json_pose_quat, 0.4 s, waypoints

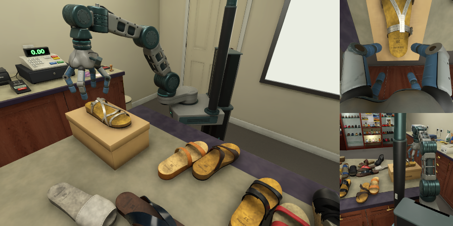R 548 321 202, 5 0 -100, 100 0 5, 104, tips 0 -62 157, 62 0 157, 0 61 158, -61 0 157. Camera 304 998 473, -12 -86 -50, -99 12 4
{"arm": {"position": [0.548, 0.321, 0.202], "rotation": [0.016, 0.705, 0.709, 0.020], "gripper": 0.104, "thumb": [0.000, -0.062, 0.157], "index": [0.062, 0.000, 0.157], "middle": [0.000, 0.061, 0.158], "ring": [-0.061, 0.000, 0.157]}}

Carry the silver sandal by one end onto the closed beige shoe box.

{"arm": {"position": [0.524, 0.308, 0.267], "rotation": [0.019, 0.700, 0.713, 0.022], "ring": [-0.060, 0.000, 0.157]}}
